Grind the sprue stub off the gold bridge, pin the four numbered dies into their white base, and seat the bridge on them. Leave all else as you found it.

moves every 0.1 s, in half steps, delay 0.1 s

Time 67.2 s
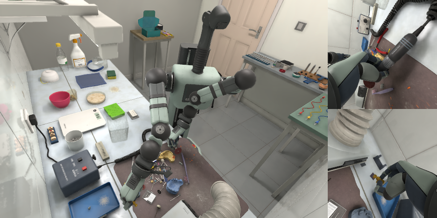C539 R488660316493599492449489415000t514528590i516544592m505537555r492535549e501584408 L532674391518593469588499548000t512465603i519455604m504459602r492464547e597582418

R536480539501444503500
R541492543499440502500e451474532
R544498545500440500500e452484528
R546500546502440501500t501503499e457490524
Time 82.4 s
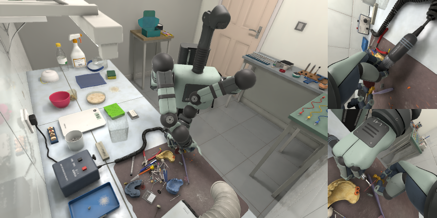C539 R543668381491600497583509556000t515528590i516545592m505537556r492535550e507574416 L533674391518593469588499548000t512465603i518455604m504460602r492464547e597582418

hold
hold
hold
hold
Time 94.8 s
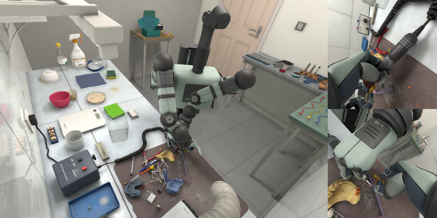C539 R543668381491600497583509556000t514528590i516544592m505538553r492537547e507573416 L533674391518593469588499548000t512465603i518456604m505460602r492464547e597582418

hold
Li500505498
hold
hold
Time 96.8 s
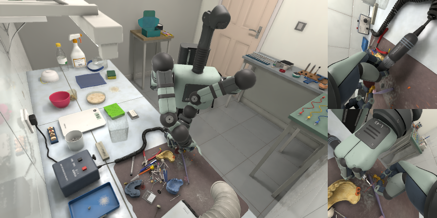C539 R543668381491600497583509556000t514528590i516544592m505538553r492537547e507573416 L533674391518593469588499548000t513465603i519456603m505460602r492464547e597582418

hold
hold
hold
hold
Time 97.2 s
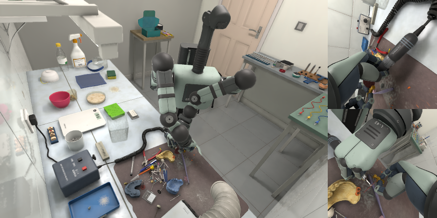C539 R543668381491600497583509556000t514528590i516544592m505538553r492537547e507573416 L533674391518593469588499548000t513465603i519456603m505460602r492464547e597582418

Lm500504497
hold
hold
Lm499504498
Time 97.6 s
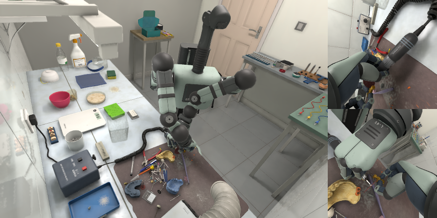C539 R543667381491600497583509556000t514528590i516544592m505538553r492537547e507573416 L533674391518593469588499548000t513465603i519456603m505460602r492464547e597582418

hold
Li499504499
hold
hold
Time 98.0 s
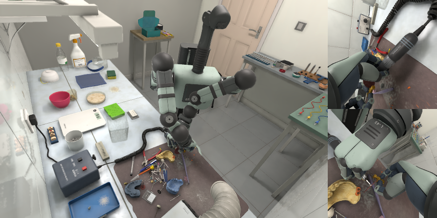C539 R543667381491600497583509556000t514528590i516544592m505538553r492537547e507573416 L533674391518593469588499548000t513465603i519456604m505460602r492464547e597582418

Lt499492497i499505498
hold
hold
hold
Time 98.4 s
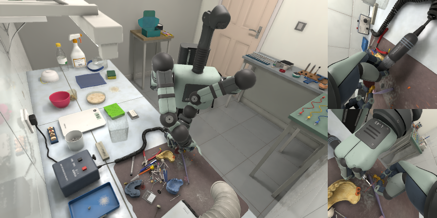C539 R543668381491600497583509556000t514528590i516544592m505538553r492537547e507573416 L533674391518593469588499548000t513465603i519456604m505460602r492464547e597582418

hold
hold
hold
hold
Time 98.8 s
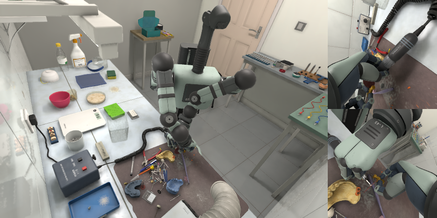C539 R543668381491600497583509556000t514528590i516544592m505538553r492537547e507573416 L533674391518593469588499548000t513465603i519456604m505460602r492464547e597582418

hold
hold
hold
hold
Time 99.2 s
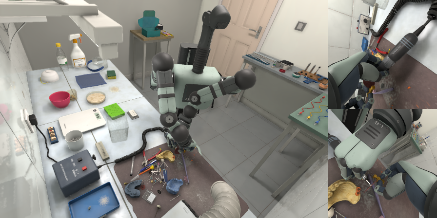C539 R543668381491600497583509556000t514528590i516544592m505538553r492537547e507573416 L533674391518593469588499548000t513465603i519456604m505460602r492464547e597582418

hold
hold
hold
hold
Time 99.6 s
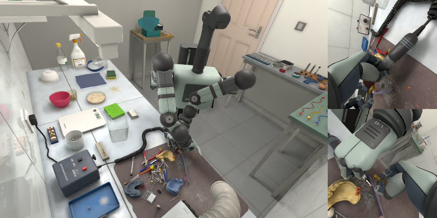C539 R543668381491600497583509556000t514528590i516544592m505538553r492537547e507573416 L533674391518593469588499548000t513465603i519456604m505460602r492464547e597582418

hold
hold
hold
hold
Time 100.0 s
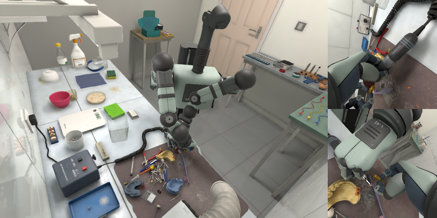C539 R543667381491600497583509556000t514528590i516544592m505538553r492537547e507573416 L533674391518593469588499548000t513465603i519456604m505460602r492464547e597582418

hold
hold
hold
hold
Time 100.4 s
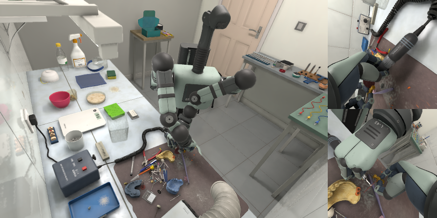C539 R543668381491600497583509556000t514528590i516544592m505538553r492537547e507573416 L533674391518593469588499548000t513465603i519456604m505460602r492464547e597582418

hold
hold
hold
hold
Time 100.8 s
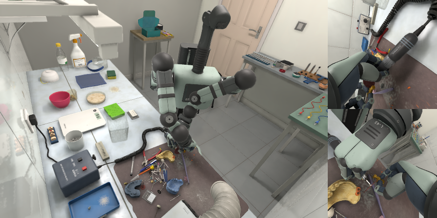C539 R543668381491600497583509556000t514528590i516544592m505538553r492537547e507573416 L533674391518593469588499548000t513465603i519456604m505460602r492464547e597582418

hold
hold
hold
hold
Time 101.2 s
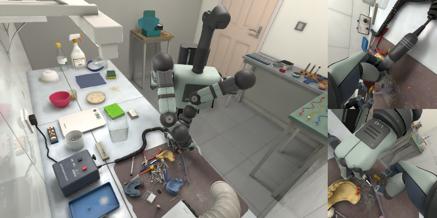C539 R543667381491600497583509556000t514528590i516544592m505538553r492537547e507573416 L533674391518593469588499548000t513465603i519456604m505460602r492464547e597582418

hold
hold
hold
hold
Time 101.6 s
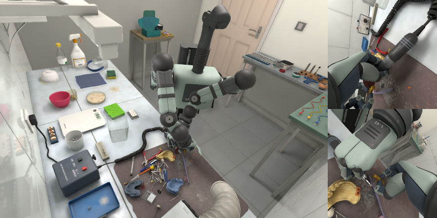C539 R543668381491600497583509556000t514528590i516544592m505538553r492537547e507573416 L533674391518593469588499548000t513465603i519456604m505460602r492464547e597582418

hold
hold
hold
hold
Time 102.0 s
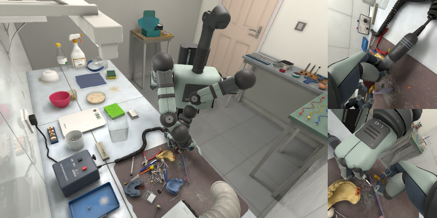C539 R543667381491600497583509556000t514528590i516544592m505538553r492537547e507573416 L533674391518593469588499548000t513465603i519456604m505460602r492464547e597582418

Rt503506497
hold
hold
hold
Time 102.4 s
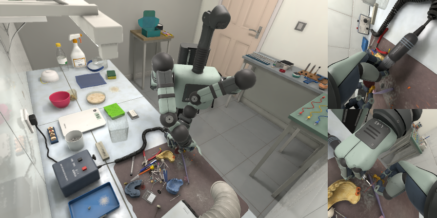C539 R543667381491600497583509556000t515528590i516544592m505538553r492537547e507573416 L533674391518593469588499548000t513465603i519456604m505460602r492464547e597582418

hold
hold
hold
hold
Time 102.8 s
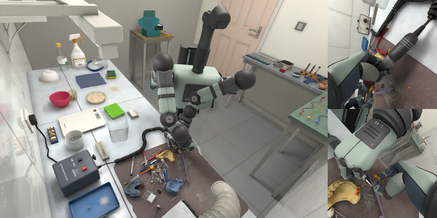C539 R543667381491600497583509556000t515528590i516544592m505538553r492537547e507573416 L533674391518593469588499548000t513465603i519456604m505460602r492464547e597582418

hold
hold
hold
hold
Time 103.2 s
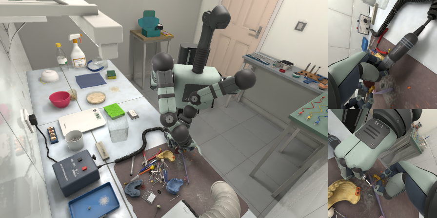C539 R543667381491600497583509556000t515528590i516544592m505538553r492537547e507573416 L533674391518593469588499548000t513465603i519456604m505460602r492464547e597582418

hold
hold
hold
hold
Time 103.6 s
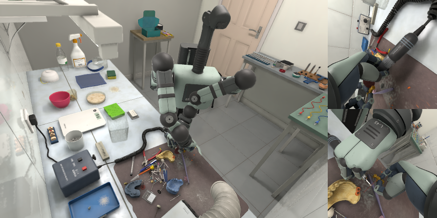C539 R543667381491600497583509556000t515528590i516544592m505538553r492537547e507573416 L533674391518593469588499548000t513465603i519456604m505460602r492464547e597582418

hold
hold
hold
hold
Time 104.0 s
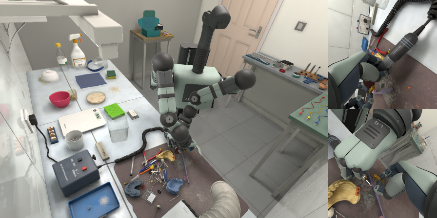C539 R543667381491600497583509556000t515528590i516544592m505538553r492537547e507573416 L533674391518593469588499548000t513465603i519456604m505460602r492464547e597582418

hold
hold
hold
hold
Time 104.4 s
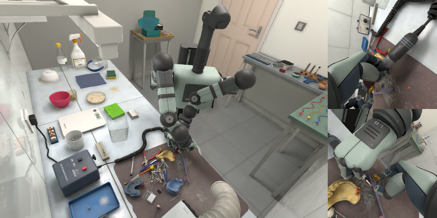C539 R543667381491600497583509556000t515528590i516544592m505538553r492537547e507573416 L533674391518593469588499548000t513465603i519456604m505460602r492464547e597582418

hold
hold
hold
hold
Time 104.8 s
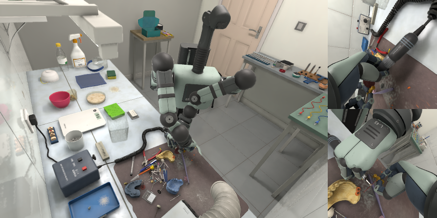C539 R543667381491600497583509556000t515528590i516544592m505538553r492537547e507573416 L533674391518593469588499548000t513465603i519456604m505460602r492464547e597582418

hold
hold
hold
hold
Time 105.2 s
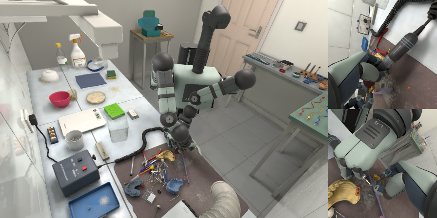C539 R543667381491600497583509556000t515528590i516544592m505538553r492537547e507573416 L533674391518593469588499548000t513465603i519456604m505460602r492464547e597582418

hold
hold
hold
hold
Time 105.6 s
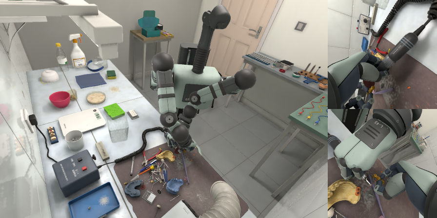C539 R543667381491600497583509556000t515528590i516544592m505538553r492537547e507573416 L533674391518593469588499548000t513465603i519456604m505460602r492464547e597582418

hold
hold
hold
R502500501
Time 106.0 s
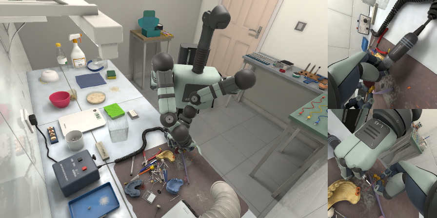C539 R543667381491600497583509556000t516528590i516544592m505538553r492537547e507573416 L533674391518593469588499548000t513465603i519456604m505460602r492464547e597582418

R503498499
R504498498t501506497
R506498499
R504498501
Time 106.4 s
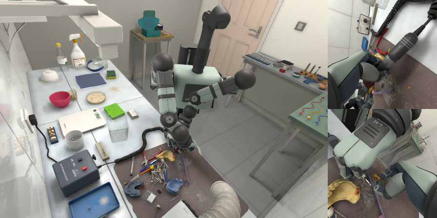C539 R543667381491600497583509556000t516528590i516544592m505538553r492537547e507574416 L533674391518593469588499548000t513465603i519456604m505460602r492464547e597582418

hold
hold
hold
hold
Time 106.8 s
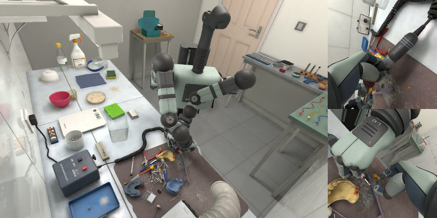C539 R543667381491600497583509556000t516528590i516544592m505538553r492537547e507574416 L533674391518593469588499548000t513465603i519456604m505460602r492464547e597582418

hold
hold
hold
hold
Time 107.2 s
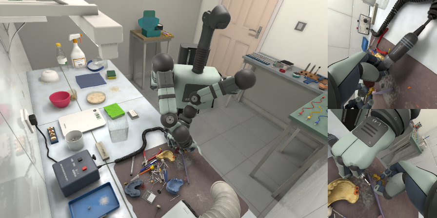C539 R543667381491600497583509556000t516528590i516544592m505538553r492537547e507574416 L533674391518593469588499548000t513465603i519456604m505460602r492464547e597582418

hold
hold
hold
hold
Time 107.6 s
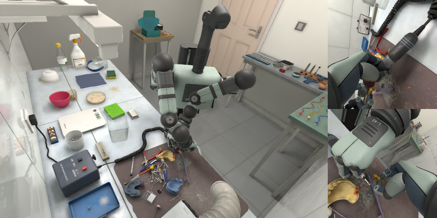C539 R543667381491600497583509556000t516528590i516544592m505538553r492537547e507574416 L533674391518593469588499548000t513465603i519456604m505460602r492464547e597582418

hold
hold
hold
hold
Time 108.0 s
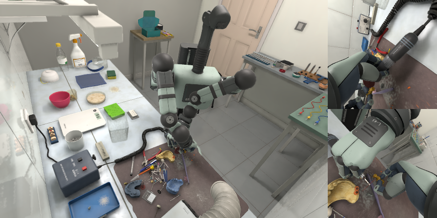C539 R543667381491600497583509556000t516528590i516544592m505538553r492537547e507574416 L533674391518593469588499548000t513465603i519456604m505460602r492464547e597582418

hold
hold
Rt500506497
hold
